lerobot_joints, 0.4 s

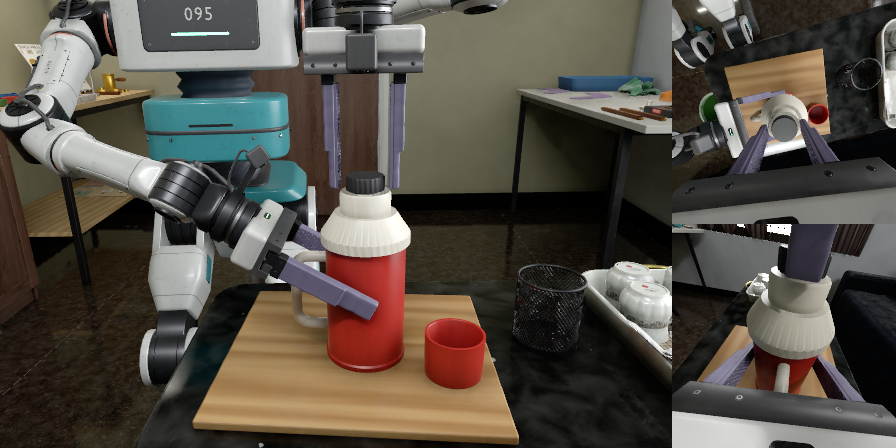R joints 60 -1 -83 57 -72 31 -56, 510 252 107, 9 87 -49, 99 -10 0, 99. L joints 102 45 -95 89 98 -93 34, 510 252 251, 0 0 -100, 17 99 0, 58. Torso joints 219. Base. Camera 1090 196 391, -95 3 -32, 4 100 -2
{"right_j1.pos": 60.4, "right_j2.pos": -1.2, "right_j3.pos": -82.9, "right_j4.pos": 57.2, "right_j5.pos": -72.2, "right_j6.pos": 30.6, "right_j7.pos": -55.5, "right_grip.pos": 77, "left_j1.pos": 101.9, "left_j2.pos": 44.7, "left_j3.pos": -95.4, "left_j4.pos": 88.8, "left_j5.pos": 98.1, "left_j6.pos": -93.0, "left_j7.pos": 34.4, "left_grip.pos": 46, "t1.pos": 219.2, "forward.pos": 0.0, "left.pos": 0.0, "turn_left.pos": 0.0}

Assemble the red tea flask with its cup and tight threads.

{"right_j1.pos": 60.4, "right_j2.pos": -1.1, "right_j3.pos": -82.8, "right_j4.pos": 57.3, "right_j5.pos": -72.2, "right_j6.pos": 30.5, "right_j7.pos": -55.6, "right_grip.pos": 70, "left_j1.pos": 101.9, "left_j2.pos": 44.7, "left_j3.pos": -95.4, "left_j4.pos": 88.8, "left_j5.pos": 98.1, "left_j6.pos": -93.0, "left_j7.pos": 34.3, "left_grip.pos": 26, "t1.pos": 219.2, "forward.pos": -0.1, "left.pos": 0.0, "turn_left.pos": 0.0}
